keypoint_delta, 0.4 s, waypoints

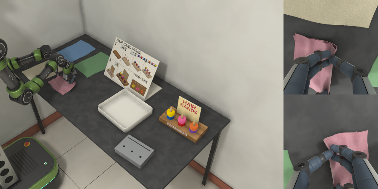R -507 1385 1607, 0 100 -1, -73 0 -68, 0, tips 0 -4 141, 12 7 145, -12 7 144. L -598 1386 1695, 0 100 -1, 70 1 72, 0, tips 0 5 141, 12 -8 144, -12 -7 144. Base. Camera 2214, 0 69 73, 100 0 0

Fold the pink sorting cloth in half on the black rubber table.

R478444475496501498496500498t500509496i500491496m500490496 L476445476498501498498500498t500490495i500510496m500508496 B500500500
